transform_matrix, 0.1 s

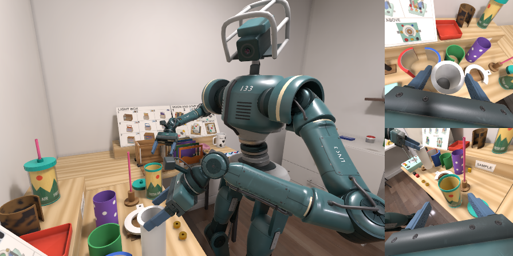R 341 -270 181, 53 66 -53, 78 -63 -1, 88. L 501 163 192, 66 -35 -67, -47 -89 0, 79. Base. Camera 599 570 517, -44 -87 -23, -89 45 2
right matrix: 0.338 0.779 0.527 0.341 0.411 -0.626 0.662 -0.270 0.847 -0.007 -0.532 0.181; gripper: 0.088
left matrix: 0.591 -0.465 0.659 0.501 -0.307 -0.885 -0.349 0.163 0.746 0.004 -0.666 0.192; gripper: 0.079
base: 0.000 0.000 0.000

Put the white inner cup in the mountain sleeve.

right matrix: 0.338 0.780 0.527 0.341 0.411 -0.626 0.662 -0.270 0.847 -0.007 -0.532 0.181
left matrix: 0.592 -0.465 0.659 0.501 -0.307 -0.885 -0.349 0.162 0.745 0.004 -0.667 0.243; gripper: 0.076
